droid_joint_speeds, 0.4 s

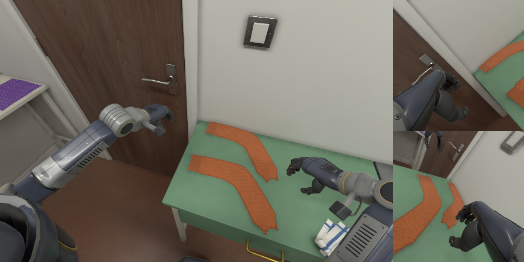R joints 22 12 9 116 41 -101 -48, 426 -242 933, 14 10 -99, 81 57 17, 44, tips 15 17 124, 21 76 125, 5 77 125, -12 77 122, -27 79 109. L joints 67 56 -84 104 41 -53 20, 554 228 951, 25 -7 -97, -93 25 -26, 52, tips 15 -13 124, 21 -80 125, 4 -80 125, -12 -81 122, -28 -83 109. Torso joints 596. Base. Camera 112 21 1455, 65 12 -75, 19 -98 0

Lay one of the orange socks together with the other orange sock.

[-0.01, 0.00, -0.01, 0.00, -0.01, 0.00, 0.01, 0.53, 0.000, 0.000, 0.000, 0.000, 0.000, 0.000, 0.000, 0.000, 0.000, 0.000, 0.000, 0.000, 0.000, 0.000, 0.000, 0.00, 0.00, 0.00, -0.01, 0.01, 0.01, -0.01, 0.46, 0.000, 0.000, 0.000, 0.000, 0.000, 0.000, 0.000, 0.000, 0.000, 0.000, 0.000, 0.000, 0.000, 0.000, 0.000, 0.000, 0.015, 0.036, 0.027]
